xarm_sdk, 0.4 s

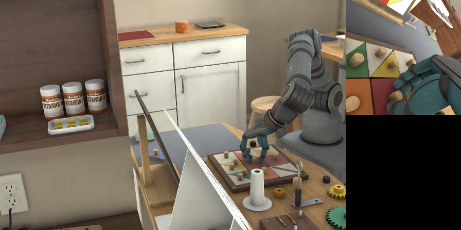R 482 187 33, -3 -3 -100, 51 -86 2, 21, tips 12 22 105, 20 56 106, 5 56 106. Base. Camera 1101 1042 568, -38 -85 -35, -90 43 -7
arm.set_servo_cartesian([482.2, 186.5, 33.4, 179.1, 2.3, 30.8])
arm.set_gripper_position(224)
arm.move_thumb(12.3, 22.4, 104.5)
arm.move_index(20.4, 56.3, 105.7)
arm.move_middle(5.0, 56.2, 105.6)
base.move(0.0, 0.0, 0.0)

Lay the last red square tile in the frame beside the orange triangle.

arm.set_servo_cartesian([470.6, 181.5, 96.4, 179.6, 0.1, 30.7])
arm.set_gripper_position(331)
arm.move_thumb(12.3, 15.3, 104.5)
arm.move_index(20.4, 63.3, 105.8)
arm.move_middle(5.0, 64.2, 105.6)
